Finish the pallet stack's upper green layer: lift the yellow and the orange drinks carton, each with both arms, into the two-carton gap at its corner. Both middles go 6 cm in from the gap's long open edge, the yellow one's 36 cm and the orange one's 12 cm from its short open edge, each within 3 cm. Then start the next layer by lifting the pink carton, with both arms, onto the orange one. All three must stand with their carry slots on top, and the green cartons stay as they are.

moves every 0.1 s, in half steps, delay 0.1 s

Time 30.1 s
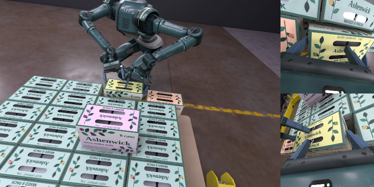C541 R470643440521550416405532495110e410578530 L505645426470595498405471510110e583567460

R550492496 L465494506
R548502495 L465504506
R547508494 L463510505502506511500
R548514495494486491500 L463516505
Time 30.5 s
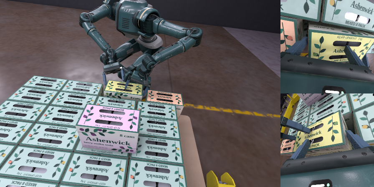C541 R470647439522550416406532495110e411582530 L505649425471596499405471510110e581568458

R548516495e511556509 L465516506500504512500
R550514499e511568512 L467514507
R548510500e509556513 L467510507
R542500498493486493500e511534505 L472502506
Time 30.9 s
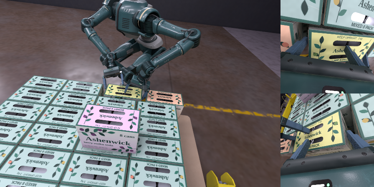C541 R469654439521551416405532496110e412591532 L504655424470595499405470511110e579569455

R536494499494488494500e509516501 L482502505500502507500
R526494500496492495500 L491502503502502504500
R514494500499496494500 L497502501501502503500
R506494502500498496500 L503500499501500503500
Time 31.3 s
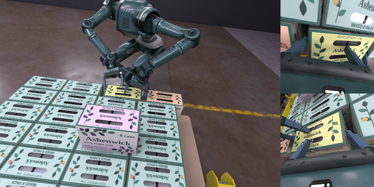C541 R469655439519550416405531497110e412592532 L504656424471596499405471511110e579568454

R502494501501498498500 L506500499
L506498499502500501500
R502496501 L503498499500500500500
hold
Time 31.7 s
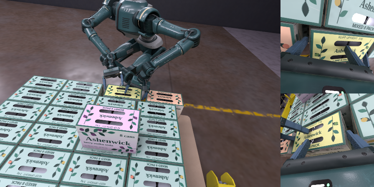C541 R469654439520551416405532497110e412591532 L505656424471596499405471511110e579568455

hold
R498492506 L502488501e510504506
R497482512 L504472500e515504514
R494472520 L509456501
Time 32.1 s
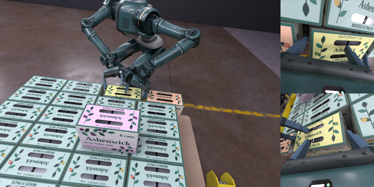C541 R469652440521551416405532496110e410590533 L505653424470595499405471511110e581569457

R493466526 L514448500
R490462522 L526450500
R487464513497498501500 L543460499
R478464498494494501500 L568476501
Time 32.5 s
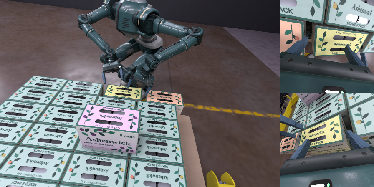C541 R467645445521550416405532496110e405584535 L511643424470595499405471511110e586567464

R469464482492490502500 L587490501
R460460467489486502500 L603496499e540492571
R454456461486484503500 L608498498e534496569
R449454458485484505500 L610496495e529498566
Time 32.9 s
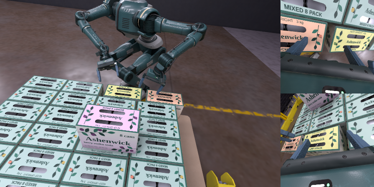C541 R459636439528544415406530484110e400580537 L532642424470595498405470511110e595565478

R447452457485484505500 L611496490500500500500
R446452458486484503500 L610494485499500502500
R447452461486484503500 L609494482
R447454464484484502500 L605496484499498502500
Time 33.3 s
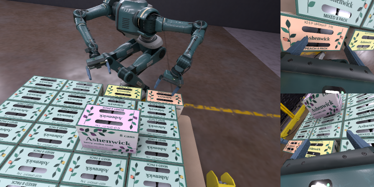C541 R447626430537536414408525470110e397579540 L555640422469595498406469511110e598565489

R451456466484484502500 L598502484e506512520
R455464471486484503500 L581518488499500502500e503520509
R464472479488486504500 L556536494e501522498
R477482488492492502500 L529554500499500502500
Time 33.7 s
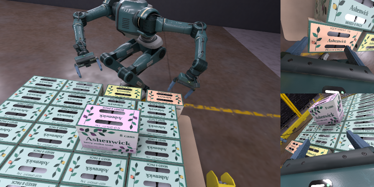C541 R438618424547528416412519457110e398583541 L572644420467594497406467511110e599568491

R487490494494496501500 L511562502
R495496497 L501550503499498502500
R498500499498498499500 L499534502
L499518502
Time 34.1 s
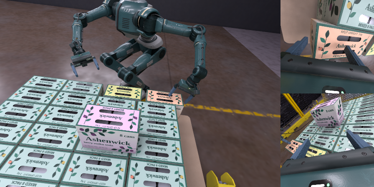C541 R436617423549526417413517454110e398584540 L574655420465594496407466510110e599572490

hold
hold
hold
L494500501
